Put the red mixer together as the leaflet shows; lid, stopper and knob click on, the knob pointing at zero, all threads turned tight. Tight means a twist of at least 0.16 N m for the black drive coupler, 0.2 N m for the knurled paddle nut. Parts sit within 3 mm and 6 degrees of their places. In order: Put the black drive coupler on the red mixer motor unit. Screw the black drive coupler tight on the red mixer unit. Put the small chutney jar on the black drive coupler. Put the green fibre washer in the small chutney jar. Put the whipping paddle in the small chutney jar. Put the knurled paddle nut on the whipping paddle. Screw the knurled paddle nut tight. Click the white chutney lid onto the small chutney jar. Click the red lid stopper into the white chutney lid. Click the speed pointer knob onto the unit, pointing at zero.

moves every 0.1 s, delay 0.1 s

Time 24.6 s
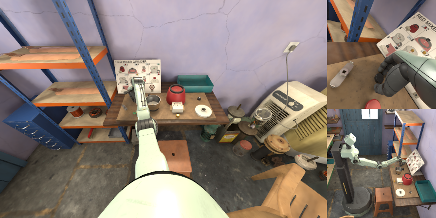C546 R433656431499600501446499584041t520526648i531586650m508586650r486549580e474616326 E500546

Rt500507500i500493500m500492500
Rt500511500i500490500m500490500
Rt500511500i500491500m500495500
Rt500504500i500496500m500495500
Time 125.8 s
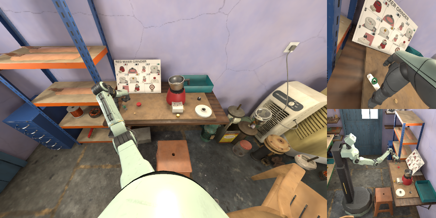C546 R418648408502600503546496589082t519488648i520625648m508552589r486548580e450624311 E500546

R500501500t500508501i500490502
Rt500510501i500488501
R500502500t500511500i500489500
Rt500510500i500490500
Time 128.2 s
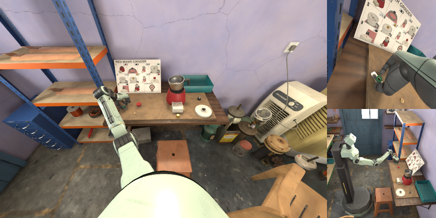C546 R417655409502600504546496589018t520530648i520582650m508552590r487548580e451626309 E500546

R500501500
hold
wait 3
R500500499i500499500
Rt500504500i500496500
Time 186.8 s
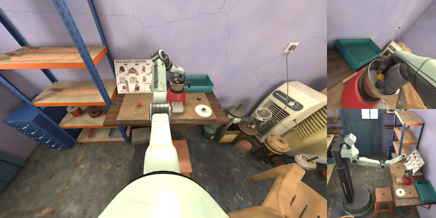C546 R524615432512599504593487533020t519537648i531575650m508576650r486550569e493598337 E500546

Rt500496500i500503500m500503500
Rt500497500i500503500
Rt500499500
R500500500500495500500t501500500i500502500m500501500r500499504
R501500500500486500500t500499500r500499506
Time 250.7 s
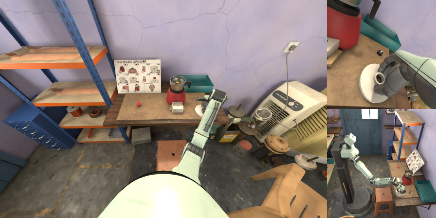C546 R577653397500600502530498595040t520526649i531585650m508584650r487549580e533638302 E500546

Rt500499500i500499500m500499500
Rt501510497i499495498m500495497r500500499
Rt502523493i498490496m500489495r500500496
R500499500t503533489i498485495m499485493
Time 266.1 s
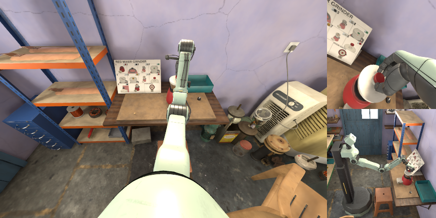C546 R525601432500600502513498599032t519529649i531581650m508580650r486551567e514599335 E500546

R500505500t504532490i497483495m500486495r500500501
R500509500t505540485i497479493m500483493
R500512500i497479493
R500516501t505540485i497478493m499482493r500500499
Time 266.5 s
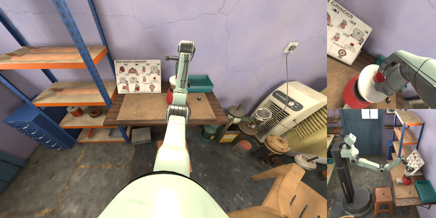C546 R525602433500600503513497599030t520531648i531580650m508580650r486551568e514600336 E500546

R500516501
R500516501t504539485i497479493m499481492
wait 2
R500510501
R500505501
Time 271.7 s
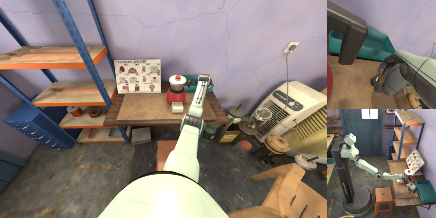C546 R578650434503600504557495582041t519526649i531586650m508586650r487548580e531610326 E500546

R500509500
R500504500
R499502500
R500501500
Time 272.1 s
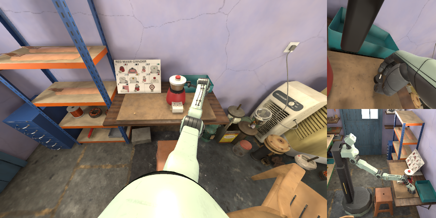C546 R578655434503600504557495582041t519526649i531586650m508586650r487548580e531611325 E500546

hold
Rt500500499
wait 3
R498499500
Rt500501500i500498500m500498500
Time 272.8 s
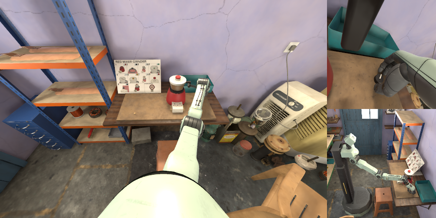C546 R578656434503600504557495582041t520526648i531586650m508586650r487548580e531611325 E500546

Rt500504500i500494500m500495500
R499500500t500508500i500491500m500492500
Rt500510500i500490500m500490500
Rt500510500i500489500m500489500
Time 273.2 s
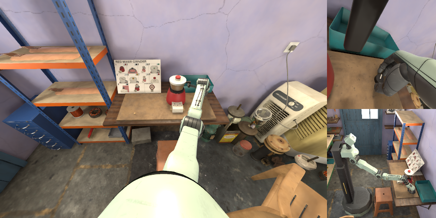C546 R577656434503600504557495582032t520530648i531580650m508581650r487548580e530611325 E500546

Rt500499500i500499500m500499500
Rt501505498i499498498m500499498r500500498
Rt501512497i499496498m500497497r500500496
R500499499t502516496i499494498m500494497
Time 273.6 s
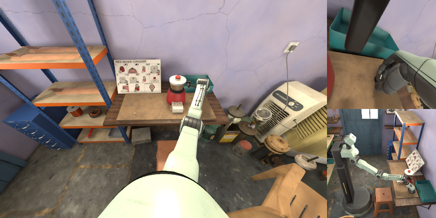C546 R577655434503600504557495582026t519531649i531576650m508577650r487548580e530611325 E500546

R500492498500498500500t501514497i499493498r500500496
R499486496500495500500t501514497i498491498m500492498r500500497
R498489488500485500500r500500497
R497495480500474500500r500500497
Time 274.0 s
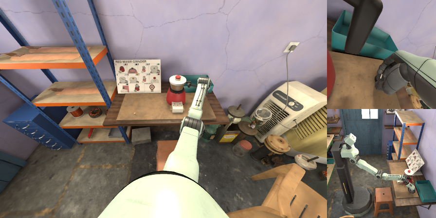C546 R577652433503600504554495584024t520534648i531576650m508577650r487548575e531612324 E500546

R498498476500469500500t501515496r500501497
R497499475500468501500
R496500475500467501500r500501497
R496500475499467501500
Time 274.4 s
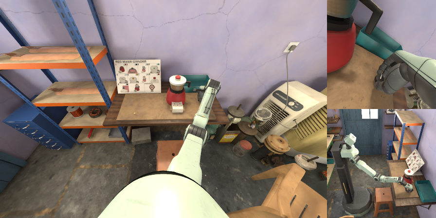C546 R575651423502600505513494599024t519533649i530575650m508576650r487549571e536620317 E500546

R497500475499467501500
R497500475500467501500r500501498
R496500475499467502500
R496500475499467502500
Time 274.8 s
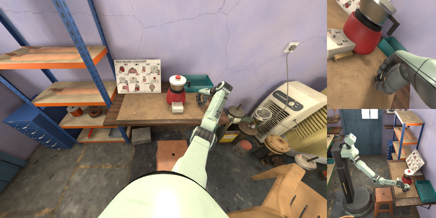C546 R573651412500600506463495593024t519533649i530575650m508576650r487550569e544618313 E500546

R497500475499468501500
R497500477499469501500
R498502483499477501500
R498506489499487500500
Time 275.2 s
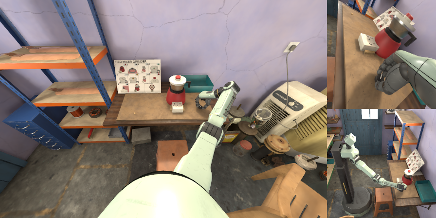C546 R571651402496600504423495564024t519533649i530575650m508576650r487551567e550609315 E500546

R498509494499493500500
R499510498t501512497i499494498m500495498r500501500
R500507500t500504499i500498499m500498499
Rt500499500i500501500m500501500r500499500
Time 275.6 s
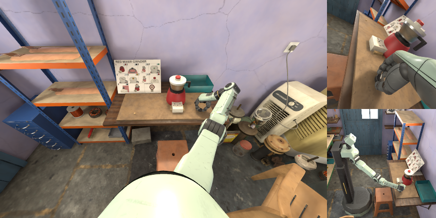C546 R571655398496600503416495553024t519533649i530576650m508576650r487551567e551607316 E500546

Rr500499500
Rt500499500i500501500m500501500
Ri500501500m500501500
Rt500497500i500503500m500503500
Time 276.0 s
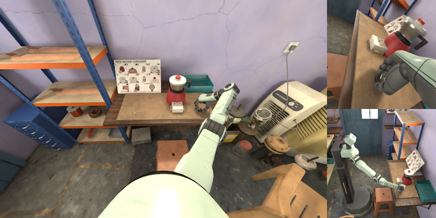C546 R571656399496600503416495553027t519531649i531577650m508578650r487550567e551607316 E500546

Rt500493500i499509500m500508500r500499503
Rt500493500i500508500r500499506
Rt500497500r500499506
Rr500499507
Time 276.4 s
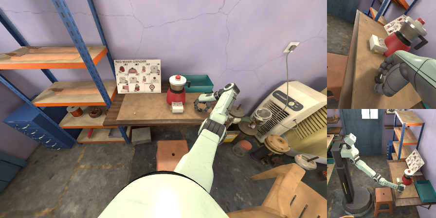C546 R571656398496600503416495554042t519525649i530586650m508586650r487549572e551607316 E500546

Rt500501500r500499506
Rr500500505
Rt500502500r500500503
Rt500501500
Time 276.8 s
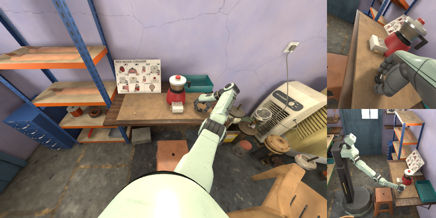C546 R571656398496600502416495554042t519525649i531586650m508586650r487549579e551607316 E500546

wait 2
R500497500500508500500
R500495500500517500500
R500497499500522500500
R499499499500525500500
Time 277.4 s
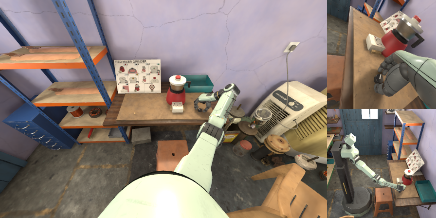C546 R571655399496600503423495564041t519526649i531586650m508586650r487548580e550613313 E500546

R499501500500528500500
R499501500500532500500
R499501500500534500500
R499501500501535500500
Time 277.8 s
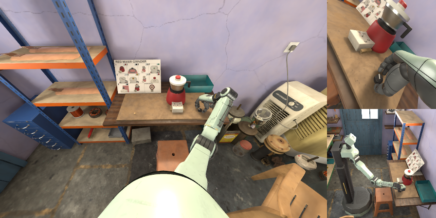C546 R571654399498600504458495591041t519526649i531586650m508586650r487548580e543629305 E500546

R499501500500536500500
R499501500500536500500
R499501501500536499500
R499501501499536499500
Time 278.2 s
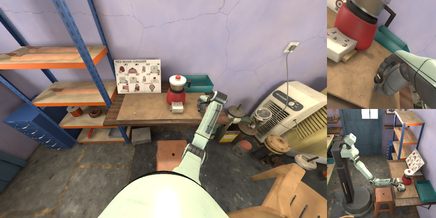C546 R571655399500600505512495599041t519526649i531586650m508586650r487548580e533640300 E500546

R499501500499535499500
R500501500499535499500
R499501501499536499500
R499501501499536499500
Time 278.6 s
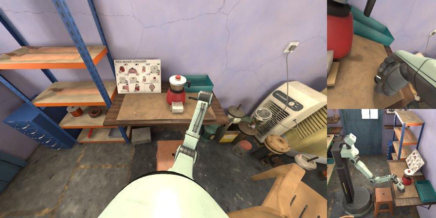C546 R571655399502600504562495578041t519526649i531586650m508586650r487548580e524642302 E500546

R499501501499536499500
R500501501499536499500
R500501501499535499500
R499501501498533499500
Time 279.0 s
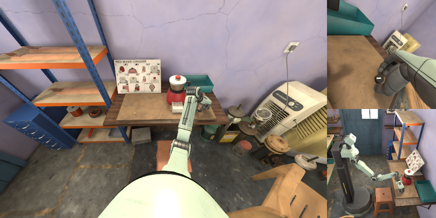C546 R571655399504600503594495533041t519526649i531586650m508586650r487548580e518638309 E500546

R499500501498528500500
R500500500499519500500t501500500
R499500500499510500500
R499500500499505500500
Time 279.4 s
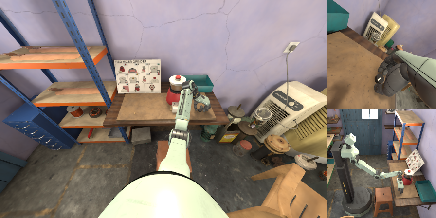C546 R571656399505600500600495492041t519526649i531586650m508586650r487548580e516628318 E500546

hold
hold
hold
hold
R501500500
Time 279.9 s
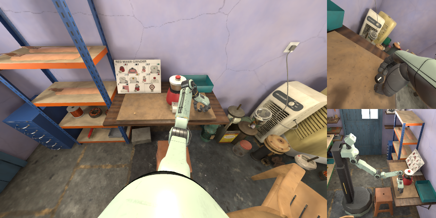C546 R570656399505600499599495487041t519526649i531586650m508586650r487548580e516626320 E500546

R502500501t500501500i500497499m500497499
Rt500505500i500493499m500494499
R500500500t500508500i500490500m500491500
Rt500511500i500489500m500489500
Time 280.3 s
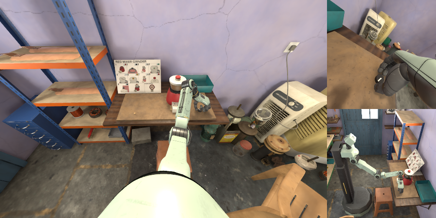C546 R571656399505600499599495487034t519529649i531582650m508582650r487548580e517626320 E500546

Rt500511500i500490500m500489500
Rt500500499i500499500m500499500
Rt500506498i499498499m500497498r500500499
Rt501513496i499496498m499495496r500500496
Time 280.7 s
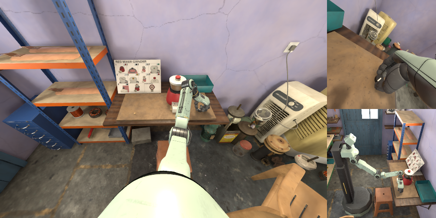C546 R571655399505600499599495487026t519531649i531575651m508577651r487548580e517626320 E500546

R500498500t502517496i499493498m499492497
R500489500r500500496
R500478500t501516496i499493498m500492497r500500497
R496467500500499500500r500500497
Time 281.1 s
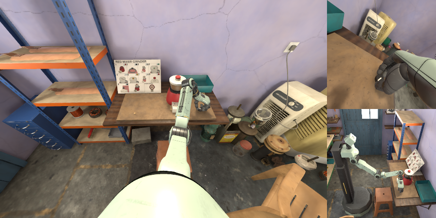C546 R571652399505600499599495487023t520534649i531575650m508577650r487548575e517626320 E500546

R490462500500496500500r500500497
R473471502500490500500r500501497
R455486503500483500500
R444493504500479500500r500501497
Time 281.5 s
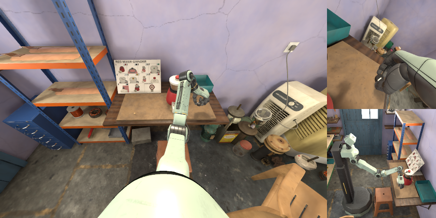C546 R562639400505600500600495499023t520534649i531575650m508577650r487549571e514624322 E500546

R442493504499478500500
R443493504499478500500
R447493504500480500500r500501498
R457495503500484501500
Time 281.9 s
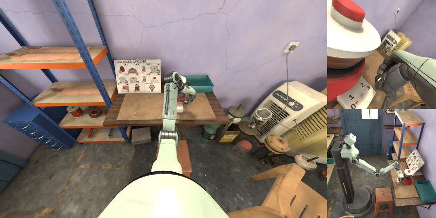C546 R537635402506600502595494532023t520533649i531575650m508577650r487550569e503631319 E500546

R468497502500488501500
R483501501500493501500
R494504501
R499504501
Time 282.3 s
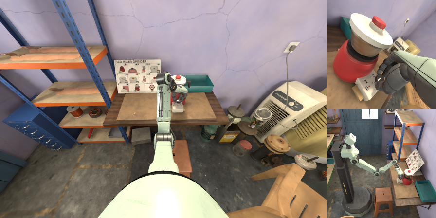C546 R525635402505600503589494546023t520533649i531575650m508577650r487551567e497633317 E500546

R500502500
hold
hold
hold
R500507500500498500500
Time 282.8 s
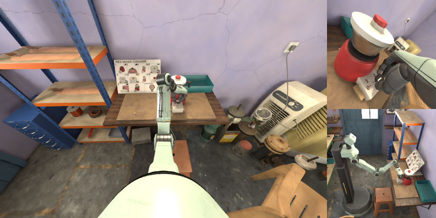C546 R525636403504600503589495546023t520533649i531575650m508577650r487551567e497634316 E500546

R499514500500496500500
R499515499
R500513500500499500500
R500510500
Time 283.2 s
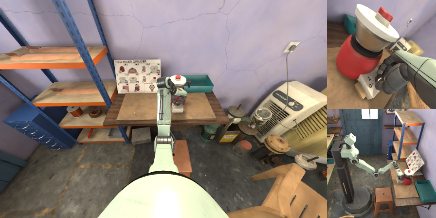C546 R525641402504600503587495549023t520533649i531575650m508577650r487551567e497636314 E500546

R500508500
R500505500t499515496r499501500
hold
hold
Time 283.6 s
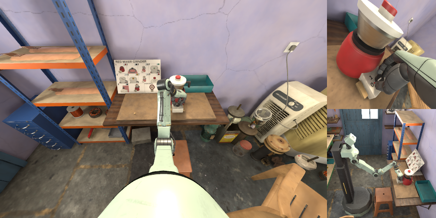C546 R525644403504600503587495549023t519534649i531575650m508577650r486551567e497638312 E500546

hold
R500504500t502525492i498488496m500487495r500500501
R500508499t504538485i497482493m499481492
R500512499t504539484i497481493
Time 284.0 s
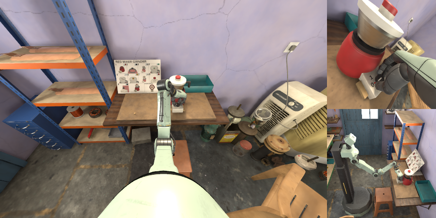C546 R525644403505600503587495549023t519534648i531574650m508577650r486552568e497638312 E500546

R500515500m499480491
R500516500t505538484r500500499
hold
hold
R500510500
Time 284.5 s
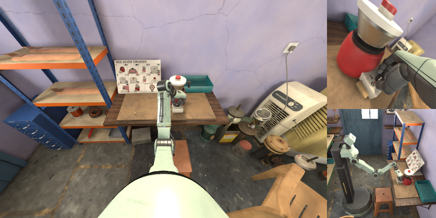C546 R525645403504600504587494549021t519535648i532574650m508577650r486552567e497639313 E500546

R500505500
R500500501
R500496500
R500496500
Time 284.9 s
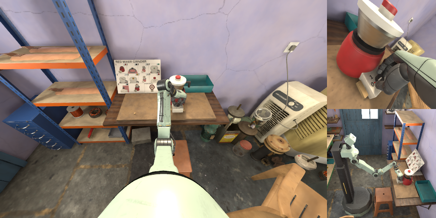C546 R525644403504600503587495549022t519535648i532574650m508577650r486552567e497638312 E500546

hold
hold
hold
R500502500
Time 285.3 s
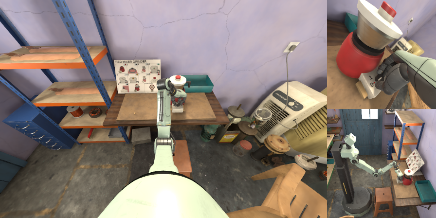C546 R525643402504600503587495549022t519535648i532574650m508577650r486552567e497638313 E500546

R500503500t503530490i497486495m499484494
Rt501510498i499495499m500494499
Rt500499500i500501500m500500499
Rm500501500
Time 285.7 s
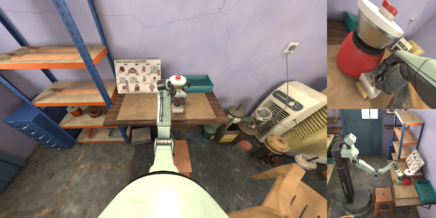C546 R525644403504600503587495549023t519534648i532575650m509578651r486552567e497638312 E500546

Rt500500499
Ri500501500m500501500
Rt500498500i500503500m500502500
Rt500497500i500504500m500503499
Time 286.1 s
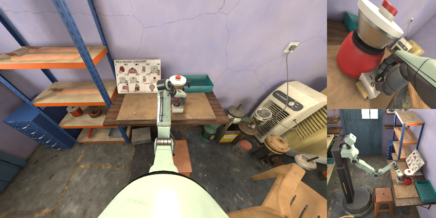C546 R525644403504600503587495549027t519532648i532577650m509580650r486552567e497638312 E500546

Rm500503499
Rt500499500i499502500m500501500r500498504
R500499500t501501501i498498500m500498500r501497513
Rt501505501i499494500m500494500
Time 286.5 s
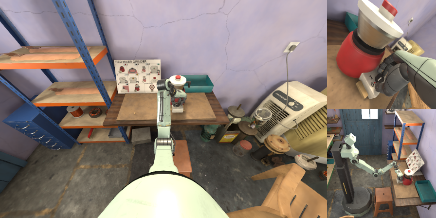C546 R525644403504600503587495549033t519530648i532580650m509582650r486550570e497638312 E500546

Rt501508501i499490500m500491500
Rt500510500i500495500m500490500r500500502
Rt501507498i499497499m499497499r500500499
Rt502523492i498491496m499491495r500500497
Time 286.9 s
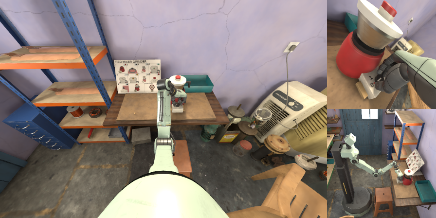C546 R525644403504600503587495549025t519533650i531575651m509577651r487548580e497638312 E500546

Rt504536485i497483493m499484491r500500496
Rt504539484i497481493m499482491r500500496
Rt504539484i497479492m499480491r500500496
R500503500r500500497
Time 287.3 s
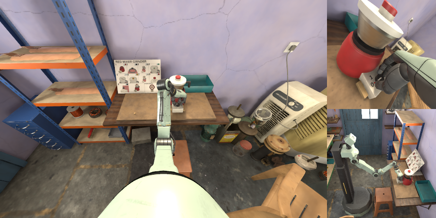C546 R525644403504600503587495549022t520535648i531575650m508578650r487548575e497638312 E500546

R500506500r500500497
R500509499r500501497
R500512500
R500515500i496480493r500501497
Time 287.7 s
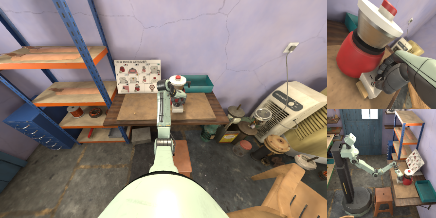C546 R525644403505600503587494549022t520536648i532575650m508577649r487549572e497639312 E500546

R500517500
Rm499481492r500501498
hold
Rr500502499
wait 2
R501512500
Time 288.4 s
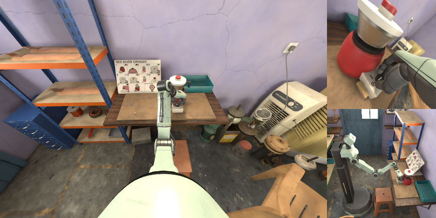C546 R525645404504600504587494549022t520536648i531575650m508578650r487552568e497639313 E500546

R501506500
R500501500
R500496500
R501496500
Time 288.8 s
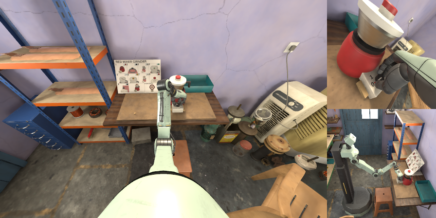C546 R525644403504600503587495549022t520536648i531575650m508578650r487552568e497638312 E500546

hold
hold
R500498500
R500500500t503530489i498485495m499485494
Rt501510497i499495498m500495498
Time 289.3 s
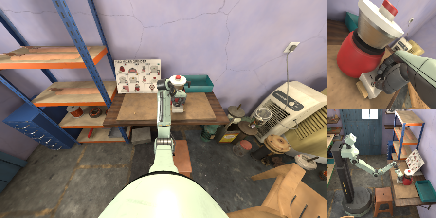C546 R525644402504600503587495549022t520536648i531575650m508578650r487552568e497638312 E500546

Rt500499500i500501500m501500500
Rm500501500
Ri500501500m500501500
R500500499t500501500i500501500m500501500
